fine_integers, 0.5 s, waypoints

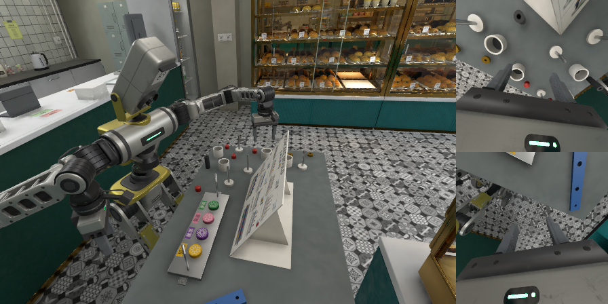R 294 -360 1043, 0 0 -100, 78 -62 0, 57. L 422 368 1017, 0 0 -100, -78 -62 0, 77. Base. Camera 783 -521 1529, -46 72 -52, 86 51 -6
29413,-35974,104303,-28266,-13651,6,5672,42217,36779,101696,28262,-13664,-23,7691,0,0,0

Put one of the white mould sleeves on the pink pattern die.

29427,-35962,104297,-28269,-13653,17,5672,48312,42819,96386,28838,-12395,-18,7691,-23,3,-2
